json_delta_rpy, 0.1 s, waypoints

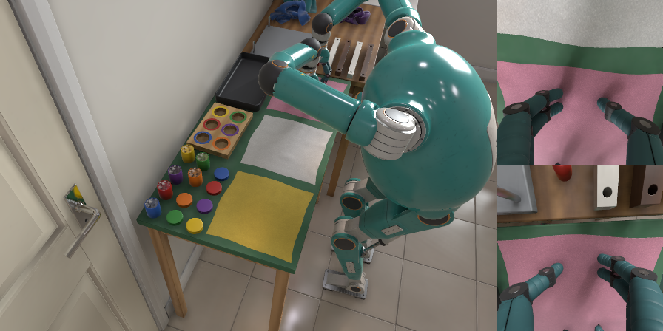R 357 -298 21, -1 0 -100, -100 0 1, 50, tips 0 -34 145, 12 33 147, -12 33 147. L 360 -140 18, -1 0 -100, 100 0 -1, 50, tips 0 34 145, 12 -33 147, -12 -33 147. Base. Camera 181 1010 1009, 21 -62 -76, -94 -33 1

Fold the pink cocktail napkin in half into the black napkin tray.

{"right": {"position": {"x": -0.7, "y": 0.0, "z": -5.4}, "rotation": {"roll": -0.1, "pitch": 0.1, "yaw": -0.5}, "thumb": {"thumb_x": 0.0, "thumb_y": -0.3, "thumb_z": 0.0}, "index": {"index_x": 0.0, "index_y": -0.2, "index_z": -0.7}, "middle": {"middle_x": 0.0, "middle_y": -0.2, "middle_z": -0.7}}, "left": {"position": {"x": 0.7, "y": 0.3, "z": -5.8}, "rotation": {"roll": -0.1, "pitch": -0.2, "yaw": -0.2}, "thumb": {"thumb_x": 0.0, "thumb_y": -0.5, "thumb_z": -0.4}, "index": {"index_x": 0.0, "index_y": -0.4, "index_z": 0.1}, "middle": {"middle_x": 0.0, "middle_y": -0.4, "middle_z": 0.1}}, "base": {"forward": -0.4, "left": 0.1, "turn_left": 0.0}}
